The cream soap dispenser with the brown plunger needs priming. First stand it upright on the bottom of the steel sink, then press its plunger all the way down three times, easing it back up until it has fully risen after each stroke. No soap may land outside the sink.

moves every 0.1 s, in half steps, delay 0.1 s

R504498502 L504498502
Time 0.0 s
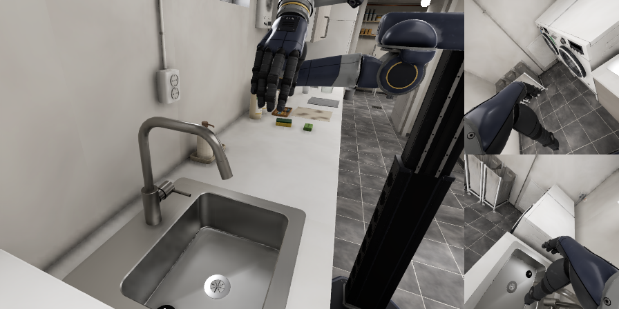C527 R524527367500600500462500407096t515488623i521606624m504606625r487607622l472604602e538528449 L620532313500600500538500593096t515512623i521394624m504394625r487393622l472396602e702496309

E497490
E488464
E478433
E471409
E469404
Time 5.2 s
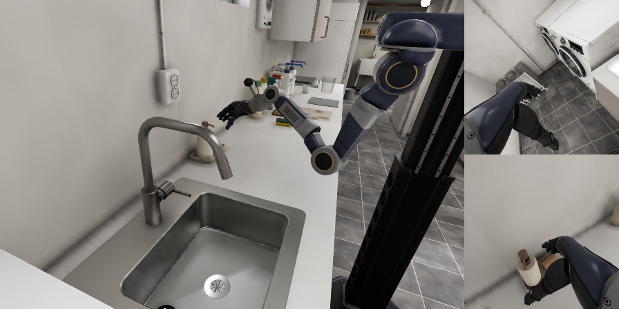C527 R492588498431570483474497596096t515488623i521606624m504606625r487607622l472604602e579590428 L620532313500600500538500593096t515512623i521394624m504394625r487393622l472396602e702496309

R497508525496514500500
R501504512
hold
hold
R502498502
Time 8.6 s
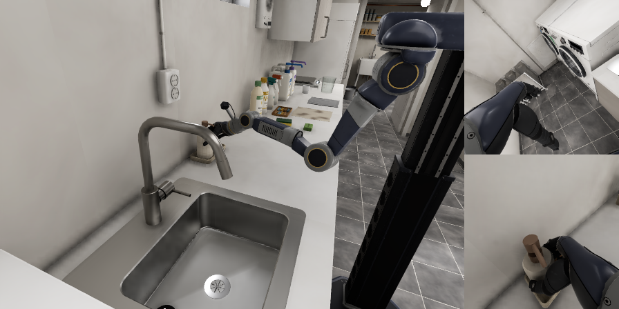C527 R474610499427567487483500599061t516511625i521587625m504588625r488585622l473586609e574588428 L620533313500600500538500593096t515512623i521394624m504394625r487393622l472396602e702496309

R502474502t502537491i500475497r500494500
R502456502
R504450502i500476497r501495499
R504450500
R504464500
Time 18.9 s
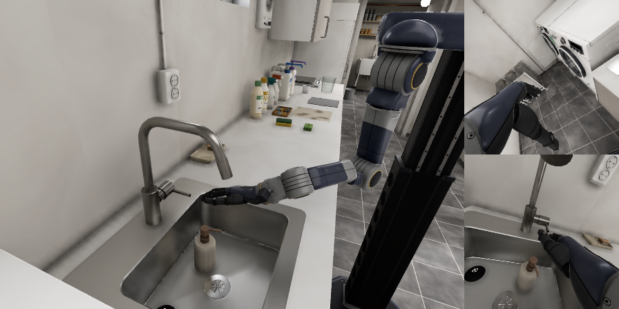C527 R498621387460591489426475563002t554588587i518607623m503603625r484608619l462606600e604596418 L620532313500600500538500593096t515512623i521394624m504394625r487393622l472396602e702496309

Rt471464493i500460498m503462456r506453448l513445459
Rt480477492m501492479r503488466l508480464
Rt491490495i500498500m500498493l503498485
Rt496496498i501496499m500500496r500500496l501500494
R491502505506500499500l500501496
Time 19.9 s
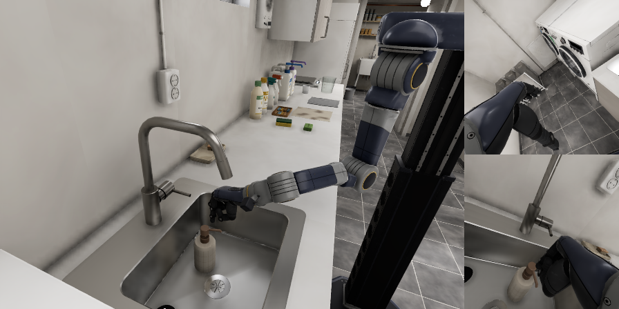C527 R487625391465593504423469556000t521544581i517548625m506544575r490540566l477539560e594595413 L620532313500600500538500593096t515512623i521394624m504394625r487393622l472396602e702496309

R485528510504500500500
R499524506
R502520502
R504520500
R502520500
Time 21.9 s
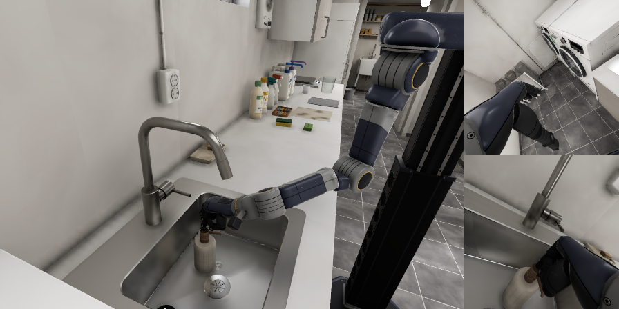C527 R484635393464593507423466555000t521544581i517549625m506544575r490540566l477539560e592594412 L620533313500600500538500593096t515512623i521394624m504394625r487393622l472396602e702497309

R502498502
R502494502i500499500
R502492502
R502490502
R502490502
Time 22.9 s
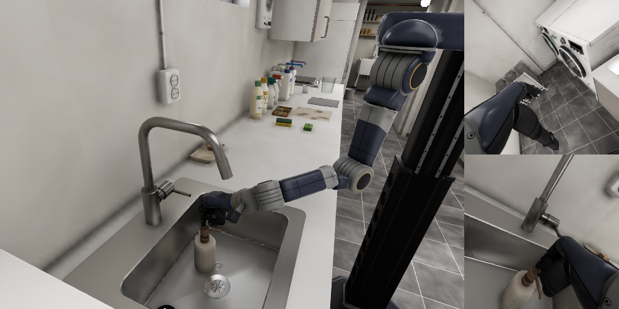C527 R484630393466594507423467555000t521544581i517547624m506544575r490540566l477539560e592594412 L620532313500600500538500593096t515512623i521394624m504394625r487393622l472396602e702496309

R502518502
R502522502
R502522502i499503501
R502526502
R502528502
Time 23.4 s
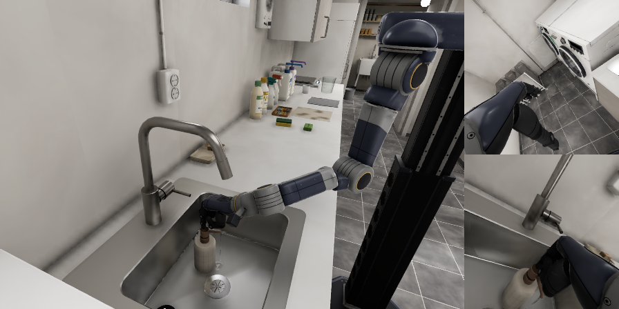C527 R484634393465593507423467555000t521544581i517548624m506544575r490540566l477539560e592594412 L620532313500600500538500593096t515512623i521394624m504394625r487393622l472396602e702496309

R502524502
hold
R500518504
R498512504
R498506504
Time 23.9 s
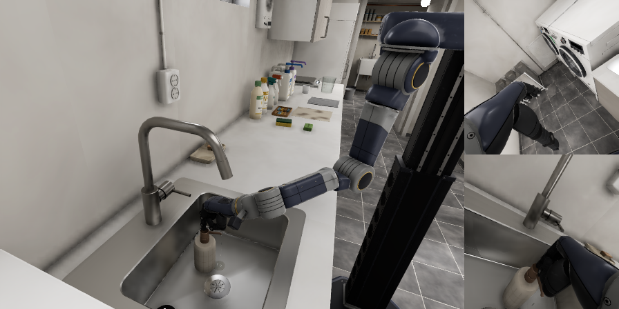C527 R484635393465593507423466555000t521544581i517549625m506544575r490540566l477539560e592594412 L620532313500600500538500593096t515512623i521394624m504394625r487393622l472396602e702497309

R500500504i500501500
R502494504
R502492504
R500492502i500497499
R500490502i500502501
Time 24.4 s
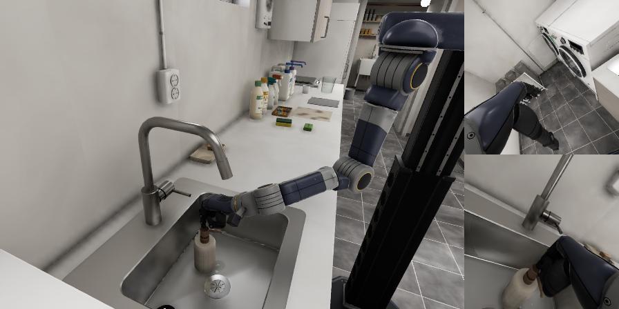C527 R484633393465594507423467555000t521544581i517549624m506544575r490540566l477539560e593594412 L620532313500600500538500593096t515512623i521394624m504394625r487393622l472396602e702496309

R502488502i501496499
R502486502i500499500
R502488502
R502496502
R502508502i500501500
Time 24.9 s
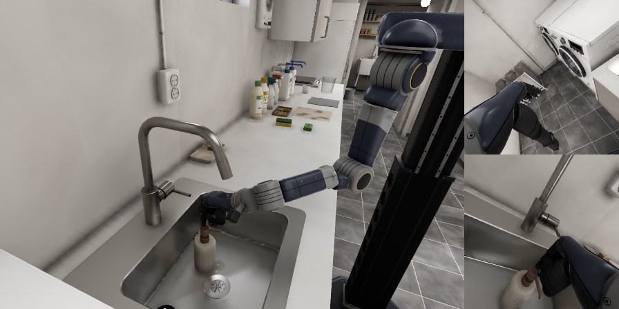C527 R484630393466594507423468555000t521544581i517547624m506544575r490540566l477539560e593594412 L620532313500600500538500593096t515512623i521394624m504394625r487393622l472396602e702496309

R502516502
R502522502
R502524502i500499500
R502526502i500500501
R502528502
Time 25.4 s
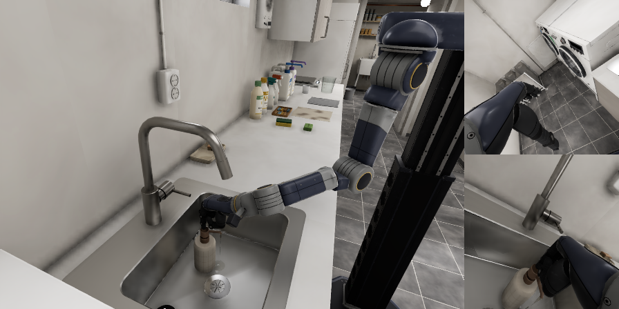C527 R484634393465593507423467555000t521544581i517547624m506544575r490540566l477539560e592594412 L620532313500600500538500593096t515512623i521394624m504394625r487393622l472396602e702496309

R502524502
Ri500502501
hold
hold
hold
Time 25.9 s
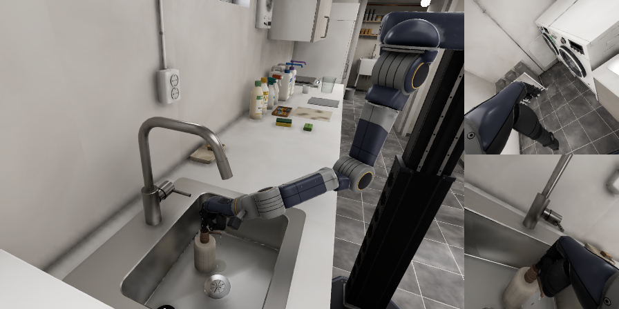C527 R484635393464593507423466555000t521544581i517547624m506544575r490540566l477539560e592594412 L621532313500600500538500593096t515512623i521394624m504394625r487393622l472396602e702497309

Ri499501500
R500524504
hold
Ri499502501
Ri499503501
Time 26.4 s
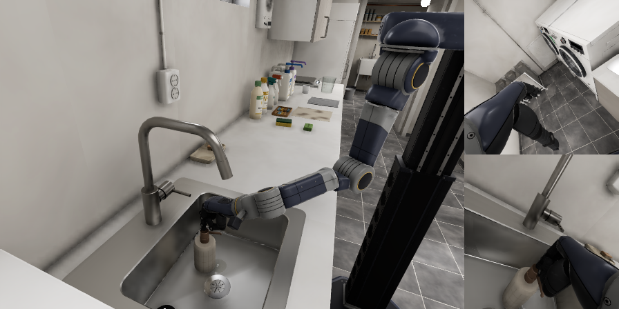C527 R484635393464593508423466555000t521544581i517548624m506544575r490540566l477539560e592594412 L621532313500600500538500593096t515512623i521394624m504394625r487393622l472396602e702497309

hold
R500522504i500501500
R500518504
R500510504i500501500
R500504504i499504501
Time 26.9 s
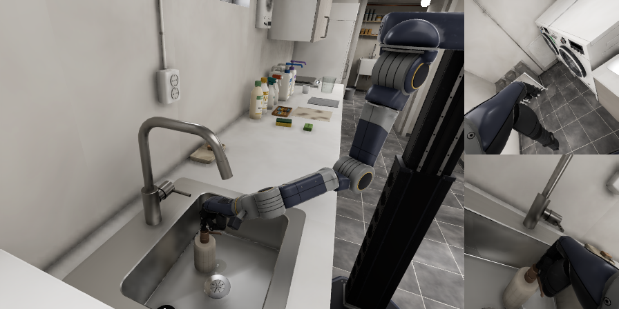C527 R484635393465593508423466555000t521544581i517549624m506544575r490540566l477539560e592594412 L620532313500600500538500593096t515512623i521394624m504394625r487393622l472396602e702497309

R500498504
R502494504i500499500
R502492504i499504501
R500492504i500498499
R500490504i500501500
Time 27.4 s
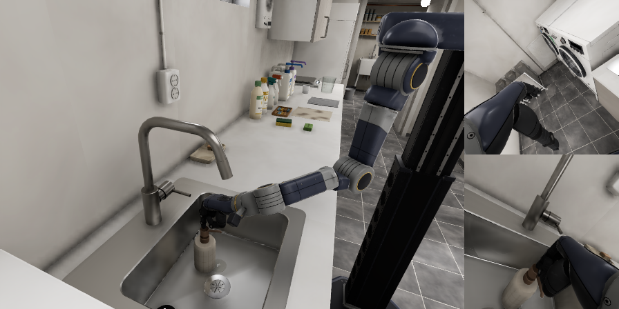C527 R484633393465594507423467555000t521544581i517549625m506544575r490540566l477539560e593594412 L620532313500600500538500593096t515512623i521394624m504394625r487393622l472396602e702496309

R502486502i501496499
R504482502i500498500
R506474501
R516464498i500501500
R545456491502500502500
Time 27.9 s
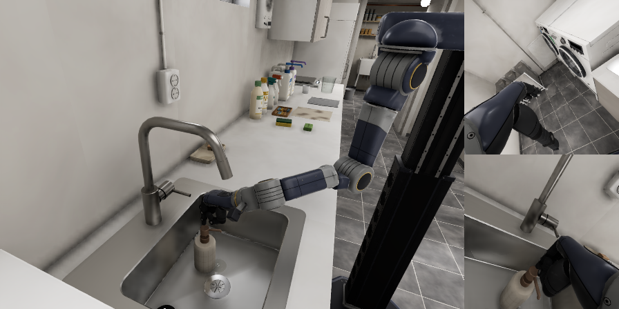C527 R484628393466594507423468555000t521544581i517547624m506544575r490540566l477539560e594595412 L620532313500600500538500593096t515512623i521394624m504394625r487393622l472396602e702496309

R571452484503500506500i500501500
R584456482503500508500i500498500
R590462479503500508500
R590466477503500510500
R588468478503500510500i500501500
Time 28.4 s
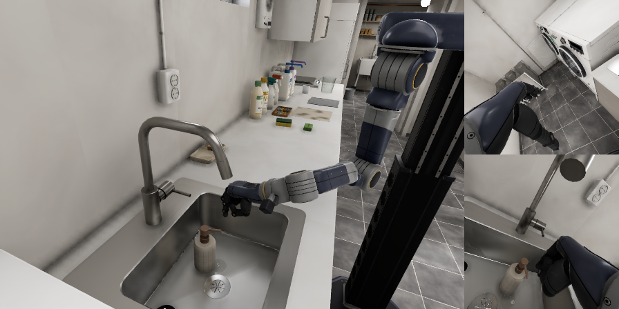C527 R504616388460591509425462554000t521544581i517546624m506544575r490540566l477539560e606596420 L620532313500600500538500593096t515512623i521394624m504394625r487393622l472396602e702496309

R576472481505500507500
R565476484503502506500
R549482488502502504500i500501501
R534488494502500504500
R518492498
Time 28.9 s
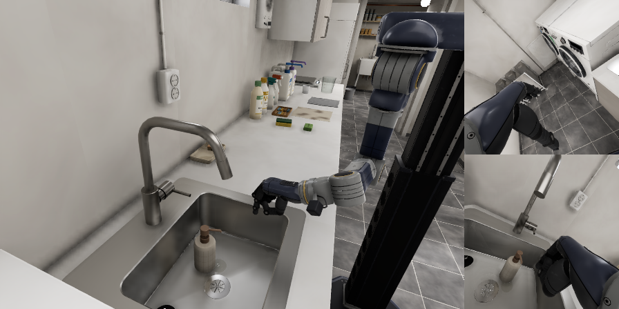C527 R522609384454588512428455553000t521544581i517548624m506544575r490540566l477539560e611596425 L620532313500600500538500593096t515512623i521394624m504394625r487393622l472396602e702496309

R506498499
hold
hold
Ri500501500
Rt500500509i499510503m500500505r500499501
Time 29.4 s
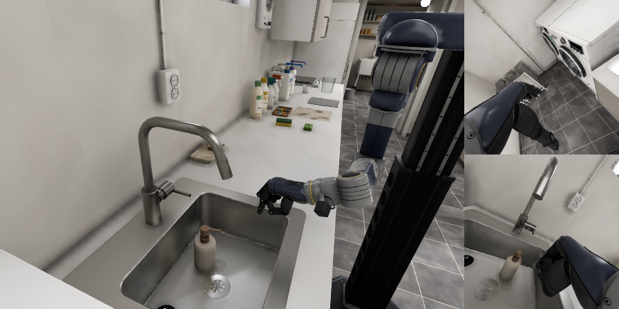C527 R523609383454588512428455553000t521544581i518548625m506544575r490540566l477539560e611596425 L620532313500600500538500593096t515512623i521394624m504394625r487393622l472396602e702496309

Rt498490531i499528505m499503522r500498515l501498507
Rt495464543i501547502m498526543r499511540l500502529
Rt495446533i503545498m498551545r497550553l497528547
Rt496453513i504529496m499558527r498566539l492557538
Rt499475499i503515496m500534509r499555515l494557516
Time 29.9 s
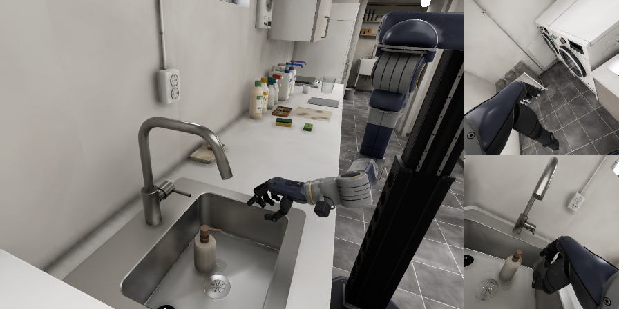C527 R523609383454588512428455553068t516504626i519597627m504577623r488565617l474549600e611596425 L620532313500600500538500593096t515512623i521394624m504394625r487393622l472396602e702496309

Rt499491497m500518499r500522500l499537497
Rt500497499m500507499r500509499l501515495
hold
Rt500499500l501504498
Rl500504498
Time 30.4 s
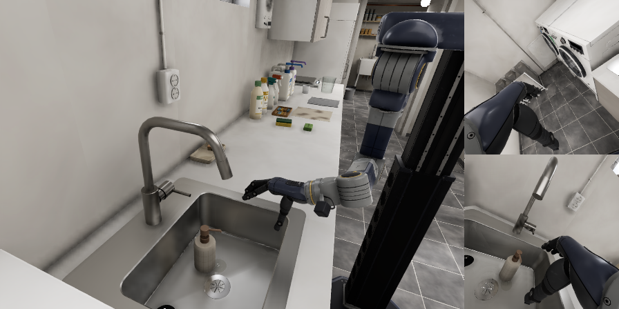C527 R523609383454588512428455553096t515488623i521603625m504606625r487607622l472601604e611596425 L620532313500600500538500593096t515512623i521394624m504394625r487393622l472396602e702496309

hold
hold
hold
hold
hold
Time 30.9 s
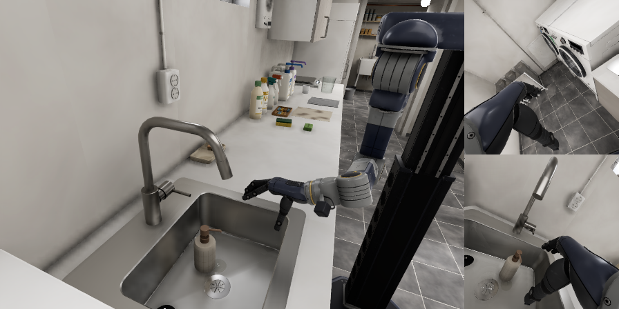C527 R523609383454588512428455553096t515488623i521603625m504606625r487607622l472605602e611596425 L620532313500600500538500593096t515512623i521394624m504394625r487393622l472396602e702496309

hold
hold
hold
hold
hold
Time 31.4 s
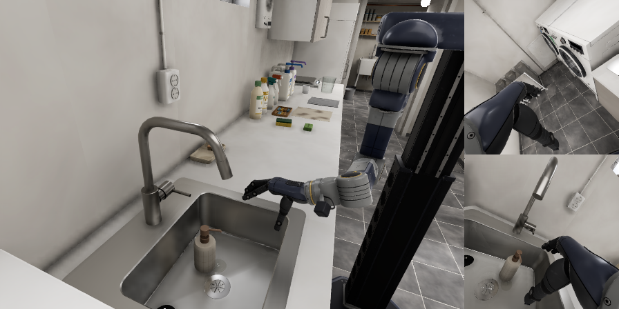C527 R523609383454588512428455553096t515488623i521603625m504606625r487607622l472605602e611596425 L620532313500600500538500593096t515512623i521394624m504394625r487393622l472396602e702496309

hold
hold
hold
hold
hold
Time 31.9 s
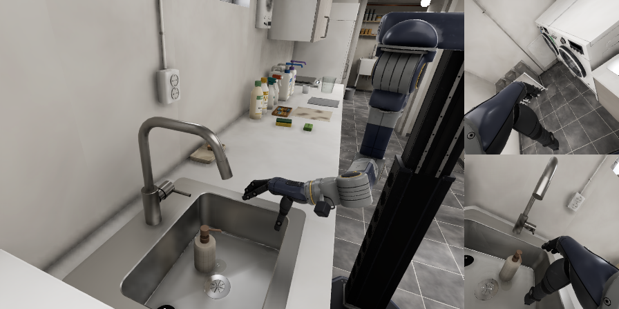C527 R523609383454588512428455553096t515488623i521603625m504606625r487607622l472605602e611596425 L620532313500600500538500593096t515512623i521394624m504394625r487393622l472396602e702496309

done
